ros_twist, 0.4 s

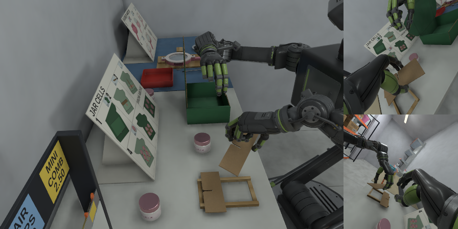R 468 9 1040, 12 64 -76, 13 75 65, 25, tips 14 27 124, 24 67 125, 6 66 125, -10 40 66, -21 39 59. L 451 155 946, 20 -21 -96, -71 64 -29, 53, tips 15 -12 125, 24 -80 126, 6 -80 126, -10 -41 63, -21 -40 57. Base. Camera 749 700 1453, -15 -82 -56, -97 22 -7

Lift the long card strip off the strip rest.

right_twist: {linear: {x: 0.000, y: 0.000, z: 0.000}, angular: {x: 0.00, y: 0.00, z: 0.00}}
right_gripper: {position: 0.025}
right_thumb: {thumb_x: 0.000, thumb_y: 0.000, thumb_z: 0.000}
right_index: {index_x: 0.000, index_y: 0.000, index_z: 0.000}
right_middle: {middle_x: 0.000, middle_y: 0.000, middle_z: 0.000}
right_ring: {ring_x: 0.000, ring_y: 0.000, ring_z: 0.000}
right_little: {little_x: 0.000, little_y: 0.000, little_z: 0.000}
left_twist: {linear: {x: -0.031, y: -0.057, z: 0.064}, angular: {x: -0.33, y: -0.22, z: -0.60}}
left_gripper: {position: 0.038}
left_thumb: {thumb_x: 0.000, thumb_y: 0.000, thumb_z: 0.000}
left_index: {index_x: 0.000, index_y: 0.000, index_z: 0.000}
left_middle: {middle_x: 0.000, middle_y: 0.000, middle_z: 0.000}
left_ring: {ring_x: 0.000, ring_y: 0.000, ring_z: 0.000}
left_little: {little_x: 0.000, little_y: 0.000, little_z: 0.000}
cmd_vel: {linear: {x: 0.000, y: 0.000}, angular: {z: 0.000}}
